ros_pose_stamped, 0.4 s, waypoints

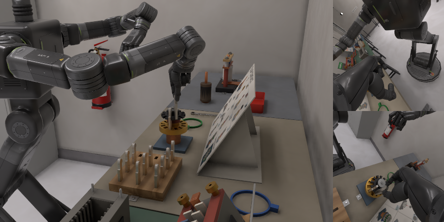R 536 -124 1101, 0 2 -100, -25 97 2, 5, tips 16 32 124, 17 59 126, 7 45 63, -10 43 56, -22 42 51. L 338 171 1152, 0 0 -100, 51 86 0, 30, tips 16 -16 107, 16 -78 108, 6 -43 74, -10 -40 66, -21 -39 59. Base. Camera 554 -1136 1430, -5 93 -36, 100 5 -1
right_pose: {position: {x: 0.5356, y: -0.1241, z: 1.1007}, orientation: {x: -0.126, y: 0.992, z: 0.009, w: 0.002}}
right_gripper: {position: 0.0045}
right_thumb: {thumb_x: 0.0163, thumb_y: 0.0323, thumb_z: 0.1242}
right_index: {index_x: 0.0170, index_y: 0.0587, index_z: 0.1255}
right_middle: {middle_x: 0.0066, middle_y: 0.0450, middle_z: 0.0630}
right_ring: {ring_x: -0.0098, ring_y: 0.0429, ring_z: 0.0559}
right_little: {little_x: -0.0219, little_y: 0.0421, little_z: 0.0505}
left_pose: {position: {x: 0.3385, y: 0.1707, z: 1.1518}, orientation: {x: 0.266, y: 0.964, z: 0.000, w: 0.000}}
left_gripper: {position: 0.0295}
left_thumb: {thumb_x: 0.0162, thumb_y: -0.0163, thumb_z: 0.1069}
left_index: {index_x: 0.0165, index_y: -0.0781, index_z: 0.1078}
left_middle: {middle_x: 0.0061, middle_y: -0.0435, middle_z: 0.0740}
left_ring: {ring_x: -0.0097, ring_y: -0.0403, ring_z: 0.0661}
left_little: {little_x: -0.0214, little_y: -0.0389, little_z: 0.0594}
base: {forward: 0.0000, left: 0.0000, turn_left: 0.000}

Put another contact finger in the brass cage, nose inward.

right_pose: {position: {x: 0.5351, y: -0.1227, z: 1.0779}, orientation: {x: -0.130, y: 0.991, z: 0.006, w: -0.002}}
right_gripper: {position: 0.0000}
right_thumb: {thumb_x: 0.0189, thumb_y: 0.0504, thumb_z: 0.1181}
right_index: {index_x: 0.0190, index_y: 0.0419, index_z: 0.1190}
right_middle: {middle_x: 0.0066, middle_y: 0.0446, middle_z: 0.0630}
right_ring: {ring_x: -0.0099, ring_y: 0.0422, ring_z: 0.0562}
right_little: {little_x: -0.0215, little_y: 0.0421, little_z: 0.0504}
left_pose: {position: {x: 0.3385, y: 0.1709, z: 1.1517}, orientation: {x: 0.266, y: 0.964, z: 0.000, w: 0.000}}
left_gripper: {position: 0.0297}
left_thumb: {thumb_x: 0.0162, thumb_y: -0.0161, thumb_z: 0.1069}
left_index: {index_x: 0.0165, index_y: -0.0782, index_z: 0.1078}
left_middle: {middle_x: 0.0061, middle_y: -0.0434, middle_z: 0.0732}
left_ring: {ring_x: -0.0097, ring_y: -0.0403, ring_z: 0.0662}
left_little: {little_x: -0.0215, little_y: -0.0389, little_z: 0.0598}
base: {forward: 0.0001, left: 0.0000, turn_left: 0.000}
